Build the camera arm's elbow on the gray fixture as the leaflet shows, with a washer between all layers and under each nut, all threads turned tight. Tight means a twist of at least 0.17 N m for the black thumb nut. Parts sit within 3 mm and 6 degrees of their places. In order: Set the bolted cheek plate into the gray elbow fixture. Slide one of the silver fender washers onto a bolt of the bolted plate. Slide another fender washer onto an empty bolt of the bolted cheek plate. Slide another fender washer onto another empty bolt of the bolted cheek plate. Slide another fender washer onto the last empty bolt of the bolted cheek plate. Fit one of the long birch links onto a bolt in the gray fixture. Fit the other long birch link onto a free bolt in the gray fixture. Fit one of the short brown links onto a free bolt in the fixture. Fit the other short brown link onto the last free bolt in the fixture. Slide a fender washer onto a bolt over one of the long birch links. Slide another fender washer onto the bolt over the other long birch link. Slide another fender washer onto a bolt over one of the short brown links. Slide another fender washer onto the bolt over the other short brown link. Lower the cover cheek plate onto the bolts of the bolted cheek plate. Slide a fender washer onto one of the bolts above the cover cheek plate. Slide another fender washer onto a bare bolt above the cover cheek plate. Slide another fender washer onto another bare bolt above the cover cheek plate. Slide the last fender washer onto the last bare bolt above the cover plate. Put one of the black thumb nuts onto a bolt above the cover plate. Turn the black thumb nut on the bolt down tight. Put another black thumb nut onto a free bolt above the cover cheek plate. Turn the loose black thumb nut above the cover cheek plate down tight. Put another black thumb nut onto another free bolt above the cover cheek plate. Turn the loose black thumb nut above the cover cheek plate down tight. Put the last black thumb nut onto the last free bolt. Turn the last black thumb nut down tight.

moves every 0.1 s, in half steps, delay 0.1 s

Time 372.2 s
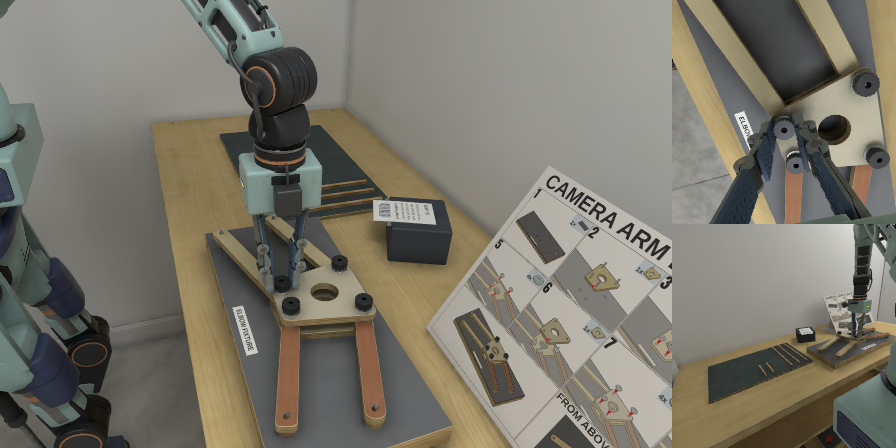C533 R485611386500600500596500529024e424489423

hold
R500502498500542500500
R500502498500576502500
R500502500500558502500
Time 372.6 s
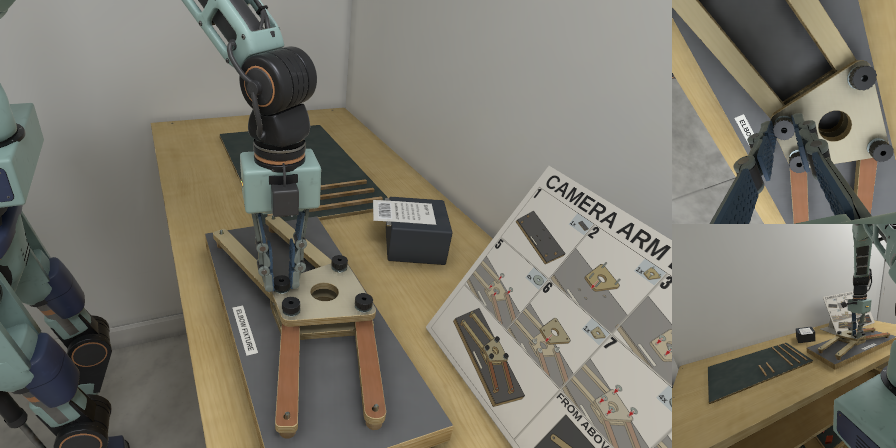C533 R485611386501600500599499516024e425490424

hold
hold
hold
R500500500500524500500
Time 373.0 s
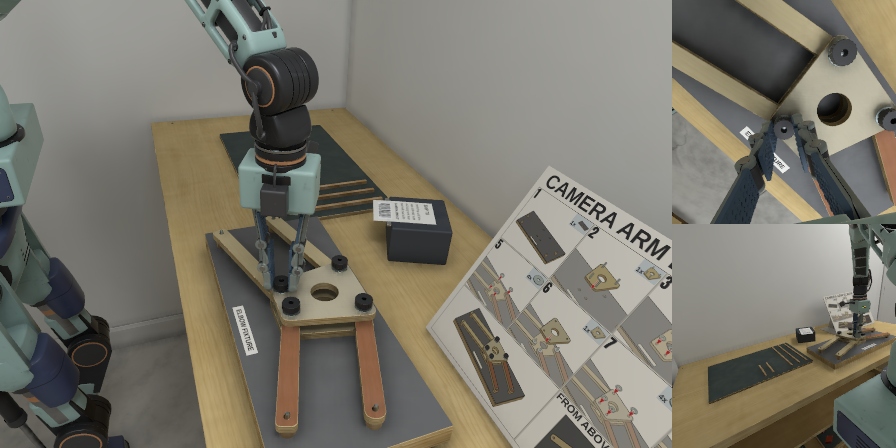C533 R485611386500600500600500491022e426491426

R500500500500544500500
R500500500500534500500
R500500500500514500500
hold
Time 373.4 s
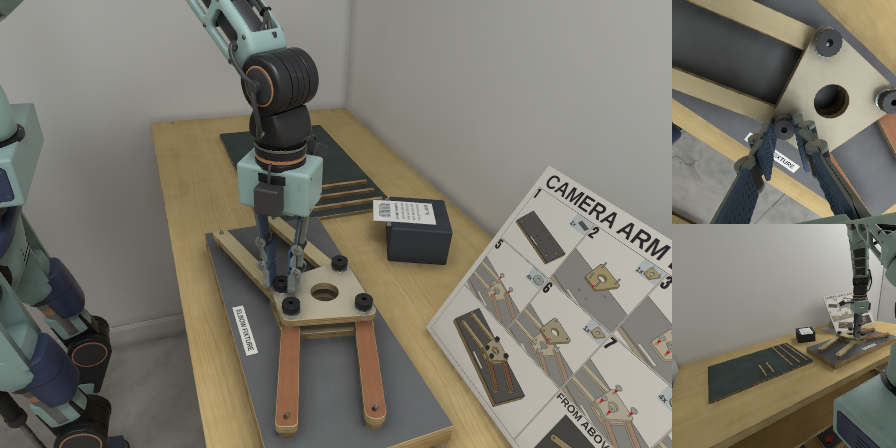C533 R486611386500600500596500472023e427491428

hold
R498500500500502500510
R498500500500502500509
hold
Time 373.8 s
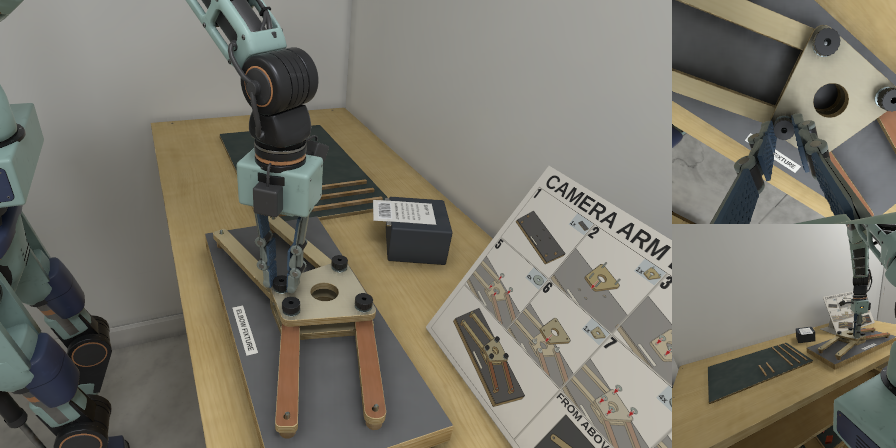C533 R486611386500600500596500471023e427491428

hold
R502490500
R502474498
R496448500500498500511
